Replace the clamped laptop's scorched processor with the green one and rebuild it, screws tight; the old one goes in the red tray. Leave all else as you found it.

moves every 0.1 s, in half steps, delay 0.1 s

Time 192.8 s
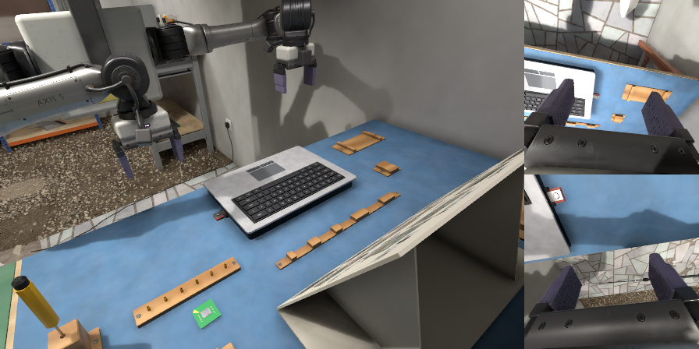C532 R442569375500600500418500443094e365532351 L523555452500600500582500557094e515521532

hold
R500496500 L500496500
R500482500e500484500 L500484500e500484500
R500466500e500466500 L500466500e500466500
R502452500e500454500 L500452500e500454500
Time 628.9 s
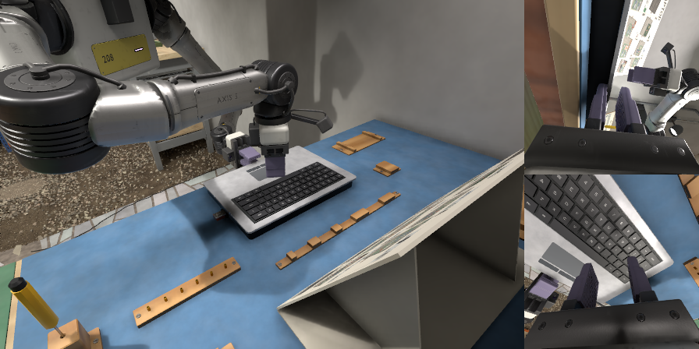C532 R503576377500600500495500400047e442524326 L492592412556501417501400500016e465577531

R426470538502574502500e479500485
R428470538502572502500e483496487
R428470538500572502500
R430472538500570502500
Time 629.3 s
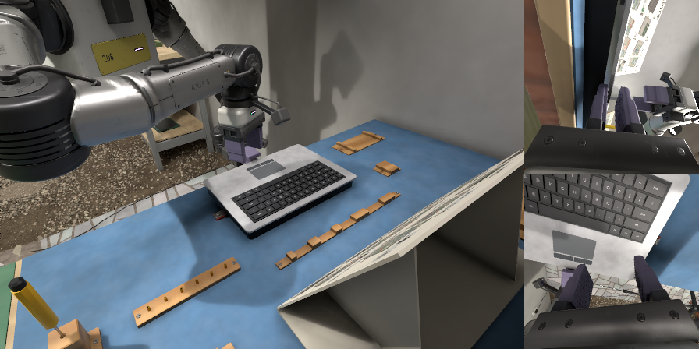C532 R488569385500600500445500417059e437523322 L492591412556500417500400500015e465576531

R440476531500558502500
R455482523500544500500
R477490511500524500500
hold
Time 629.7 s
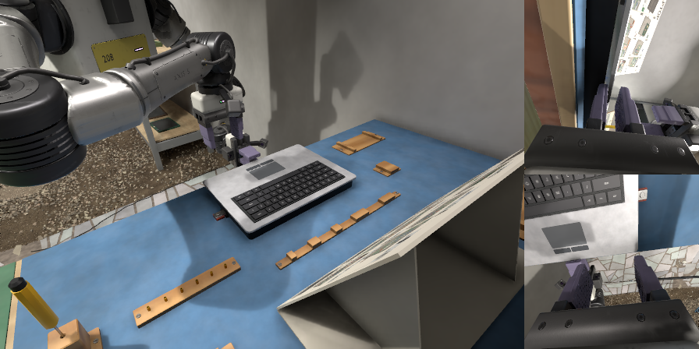C532 R476565391500600500418500443059e435524321 L492591412556500417500400500015e465576531

hold
hold
L487500519
L474500538
L469502548
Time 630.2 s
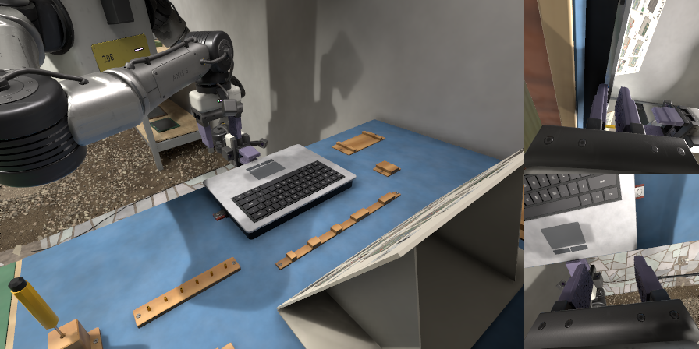C532 R476564391500600500417500444059e435524321 L491591413556499417500400501015e464576532

L472502544
L483500525
hold
hold
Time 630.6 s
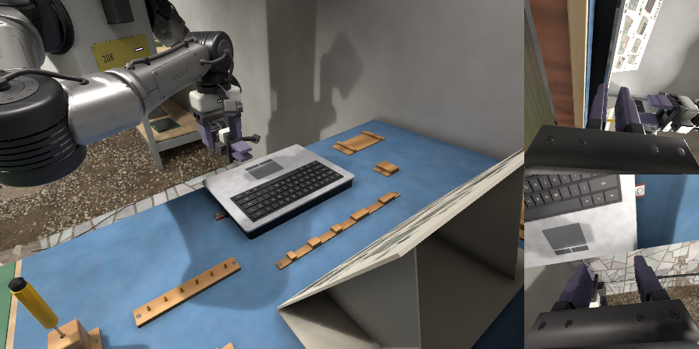C532 R476565391500600500417500444059e435524321 L486591422556500417500400500014e460576540

hold
L511504483502500502500
L522508467506500504500
L526506459506500504500
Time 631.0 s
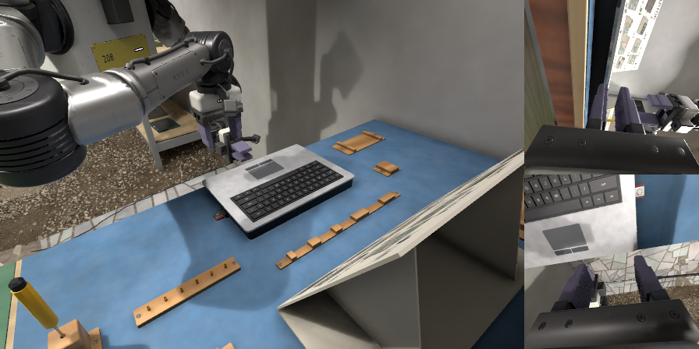C532 R476565391500600500417500444059e435524321 L486592421556500417500400500014e461576539

L522502465504500504500e524494467
L515500475504500504500
L513496483504500504500
L507490490504500504500
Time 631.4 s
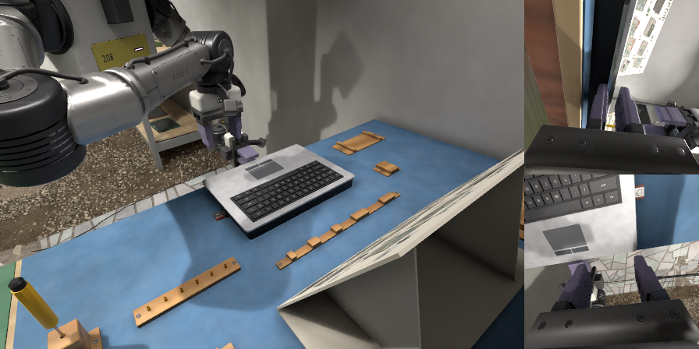C532 R476564391500600500417500444059e435524321 L491592413556505417503400496014e466575532

L504484496504500502500
L500480498504500502500
L502480498
L506486492
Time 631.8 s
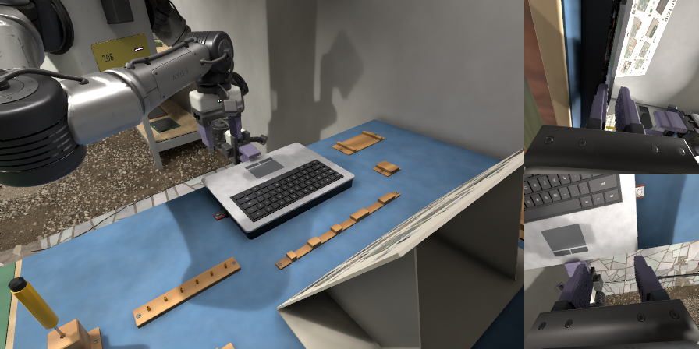C532 R476565391500600500417500444059e435524321 L492590412556508418505400493015e469573531

L509494485
L509498485
L504498494500500500500
hold
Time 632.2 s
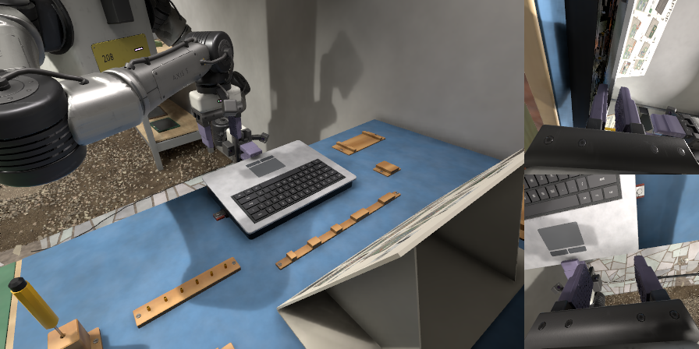C532 R476565391500600500417500444059e435524321 L494588410556509418505400493015e470573529

hold
L500500500500500500485
hold
hold
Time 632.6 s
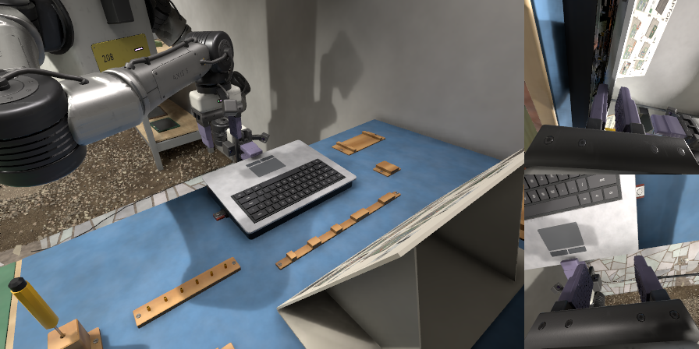C532 R476565391500600500417500444059e435524321 L494588410556509418505400493015e470573529

hold
hold
hold
hold
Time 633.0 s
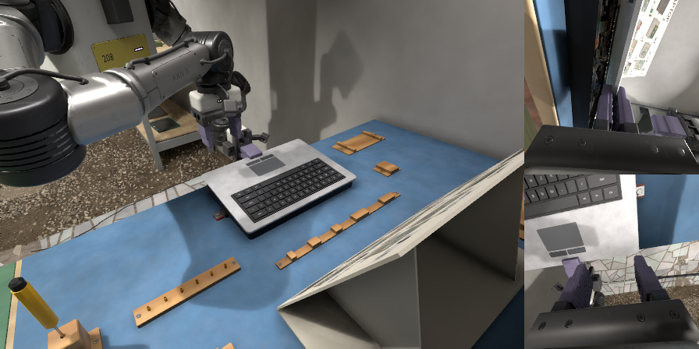C532 R476565391500600500417500444059e435524321 L494588410556510418506400492004e471573529

hold
L500500500
L500502500
hold
L502502500
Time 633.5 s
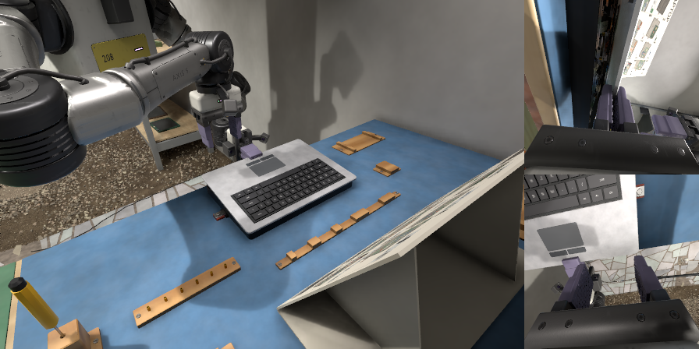C532 R476565391500600500417500444059e435524321 L494588410556510418506400492004e470573529

L502502500
hold
L500500500500500500500
hold
hold
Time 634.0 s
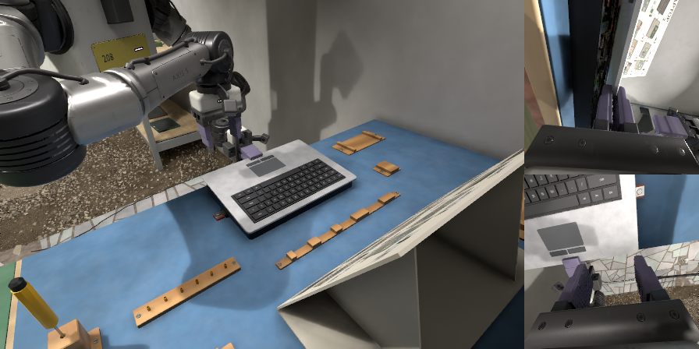C532 R476565391500600500417500444059e435524321 L494589410556509418506400492004e470573529

L496498504
L494494508
L496486508498500498500
L500480502
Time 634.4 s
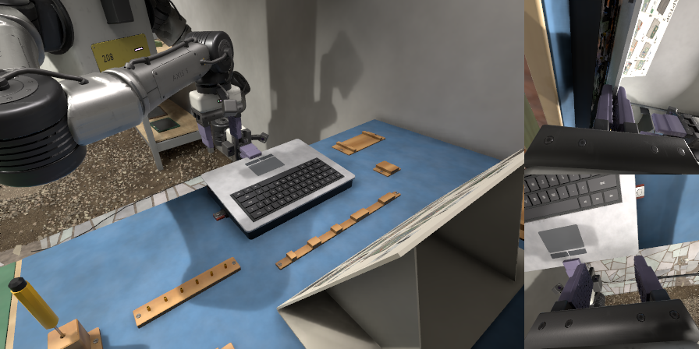C532 R476565391500600500417500444059e435524321 L493588411556510418506400492004e470573530

L502482498496500498500
hold
hold
L500498500498500498500
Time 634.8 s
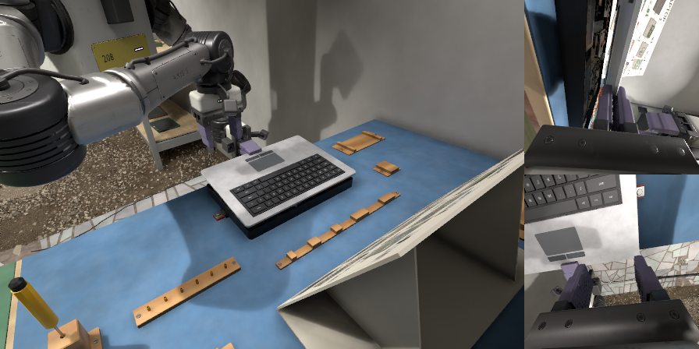C532 R476565391500600500417500444059e435524321 L493586411556509418505400493004e471572530

L500498500
hold
R504502498500498500460 L500500498496500498500
R518508491500484500460 L498508500
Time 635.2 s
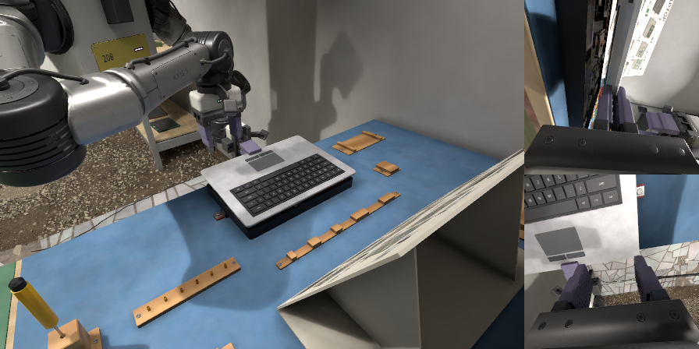C532 R476565391500600500417500444059e435524321 L493586411556508418505400494004e470572530

R535516482500466500460 L498518500
R555524473500446500500 L500518500
R570528464500432500460 L502512496
R576532460500426498460 L506506494
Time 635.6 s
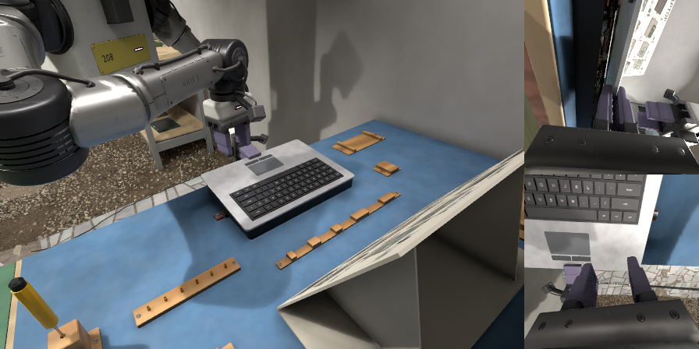C532 R485569387499600500437499422038e436524321 L493589411556508418505400494004e468574530

R576532460500426498466e517492509 L506502494
R576532462500426500500 L504502496498500498500
R576532462500426500500 L502504498
R576534462500424498500
